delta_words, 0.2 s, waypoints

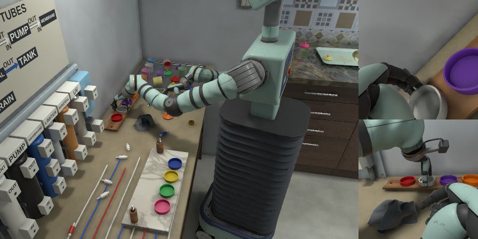R -56 776 1220, -27 62 -74, -94 0 35, 47, tips 13 -2 104, 13 80 105, 5 37 62. L -299 838 1248, 1 100 5, 98 0 -18, 51, tips 13 -7 104, 20 -71 105, 5 -72 105. Base. Camera 1727, 0 59 81, 100 0 0

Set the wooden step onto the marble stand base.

R right 1 tipaway 0 open 1t500500500i500501500m500500500 L up 15 tipaway 0 close 16t504454484i498523496m499525493
